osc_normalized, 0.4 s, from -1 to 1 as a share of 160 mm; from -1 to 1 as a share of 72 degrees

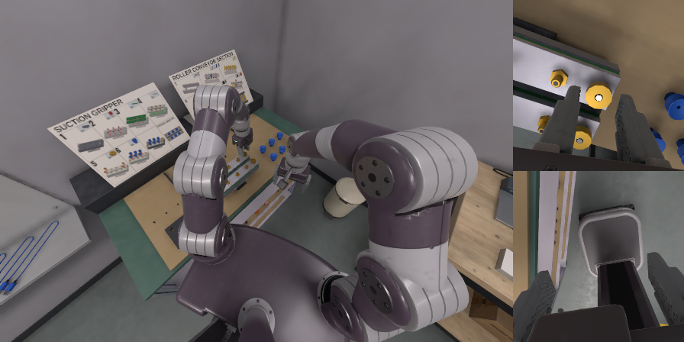R 348 36 1062, 0 0 -100, 0 -100 0, 94. L 494 297 984, -1 -1 -100, 98 -19 0, 37. Base. Camera 8 29 1632, 51 21 -83, 38 -92 0

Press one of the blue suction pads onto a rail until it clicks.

[0.000, 0.000, 0.000, 0.000, 0.000, 0.000, -1.00, 0.006, -0.002, 0.089, 0.000, 0.000, 0.000, 0.22, 0.000, 0.000, 0.000]
